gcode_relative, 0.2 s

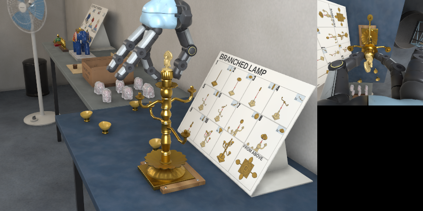R 659 -14 288, 0 0 -100, -100 2 0, 27, tips 0 -28 176, 30 121 160, 0 22 178, -30 124 157. Base. Camera 293 -820 522, 37 86 -34, 92 -39 1

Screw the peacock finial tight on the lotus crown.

G91 G1 X0.5 Y0.1 Z0.3 A0.0 B-0.2 C-20.5 S10.3
M100 (thumb) 0.0 6.7 -1.8
M100 (index) 0.0 -4.9 4.7
M100 (middle) 0.0 -7.5 -3.5
M100 (ring) 0.0 -4.5 4.1
